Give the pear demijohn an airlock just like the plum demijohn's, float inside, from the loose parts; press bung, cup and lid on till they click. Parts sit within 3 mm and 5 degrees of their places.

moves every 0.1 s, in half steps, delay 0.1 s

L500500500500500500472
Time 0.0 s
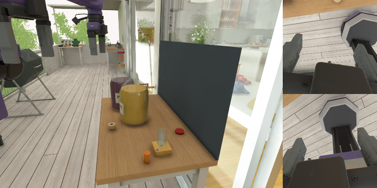C520 R439513341500600500486500401094e406470265 L450521443500600500486500401094e400459376

L502512498
L504528496
L508554494
L512578492
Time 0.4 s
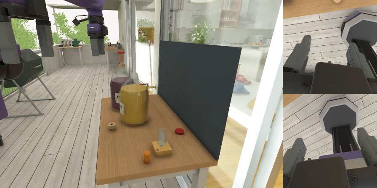C520 R439513341500600500486500401094e406470265 L451523443500600500486500401066e401460376

L514602490e536518492
L516618488e544522494
L518626486e550526498
L520630486e552528504
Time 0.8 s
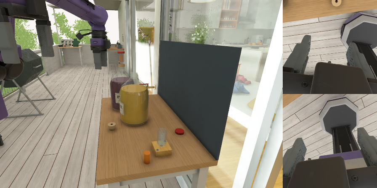C520 R439513341500600500486500401094e406470265 L453540441500600500486500401066e406462375

L520632486e554530508
L518634486e558532514
L518634484e560536518
L520634484e560540522
